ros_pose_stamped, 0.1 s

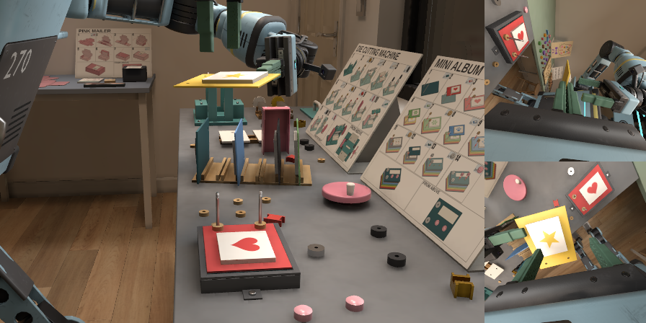R 408 2 303, 0 -1 -100, -46 -89 0, 90. L 486 70 245, -45 -89 -7, -7 -4 100, 2. Base. Camera 373 -842 348, 8 96 -27, 100 -8 0
right_pose: {position: {x: 0.4082, y: 0.0021, z: 0.3033}, orientation: {x: 0.971, y: -0.237, z: 0.003, w: 0.003}}
right_gripper: {position: 0.0898}
left_pose: {position: {x: 0.4864, y: 0.0699, z: 0.2453}, orientation: {x: 0.707, y: -0.187, z: -0.143, w: 0.666}}
left_gripper: {position: 0.0018}
base: {forward: 0.0000, left: 0.0000, turn_left: 0.000}

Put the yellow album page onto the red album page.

right_pose: {position: {x: 0.4106, y: 0.0308, z: 0.2938}, orientation: {x: 0.977, y: -0.212, z: 0.003, w: 0.003}}
left_pose: {position: {x: 0.4909, y: 0.0639, z: 0.2428}, orientation: {x: 0.695, y: -0.151, z: -0.145, w: 0.688}}
left_gripper: {position: 0.0000}
base: {forward: 0.0000, left: 0.0001, turn_left: 0.000}
